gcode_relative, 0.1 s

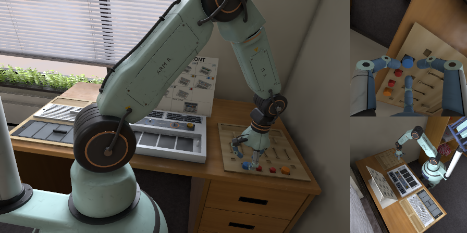R 213 -411 37, 0 0 -100, 100 3 0, 38, tips 0 -27 132, 23 14 133, -23 13 132. Base. Camera -364 -177 562, 84 7 -54, 13 -99 7

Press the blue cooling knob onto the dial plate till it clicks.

G91 G1 X0.0 Y0.0 Z0.0 A0.0 B0.0 C0.0 S38.4
